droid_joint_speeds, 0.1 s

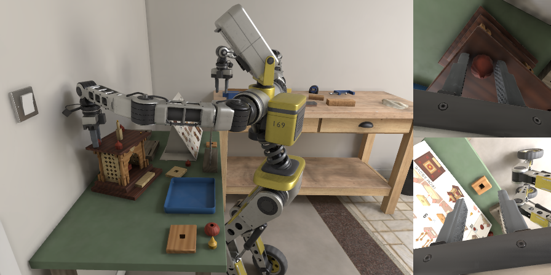R joints 143 62 -123 111 -63 97 127, 370 -294 308, 0 0 -100, -99 -12 0, 42. L joints 99 45 -94 51 -86 96 -134, 558 407 217, 0 0 -100, 64 -77 0, 36. Torso joints 365. Base. Camera -297 997 633, 47 -79 -39, -86 -51 0

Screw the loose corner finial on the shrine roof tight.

[-0.01, 0.01, -0.01, 0.01, -0.01, -0.01, 0.00, 0.61, 0.11, 0.00, -0.28, 0.01, 0.19, -0.10, 2.18, 0.65, 0.007, 0.000, 0.000, 0.00]
